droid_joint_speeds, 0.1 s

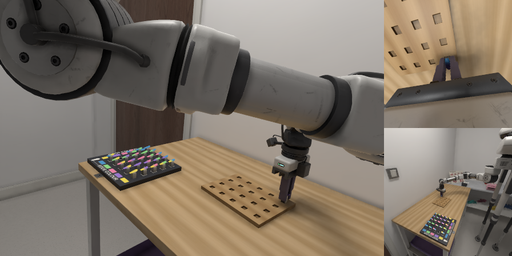R joints 44 81 -101 88 -99 79 -43, 791 5 32, 0 -1 -100, 100 -2 0, 12. Torso joints 689. Base. Camera 163 -272 382, 64 72 -27, 76 -64 9

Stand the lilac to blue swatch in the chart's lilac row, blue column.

[0.01, 0.14, 0.10, 0.13, 0.12, 0.12, -0.05, 0.92, 0.000, 0.000, 0.000, 0.00]
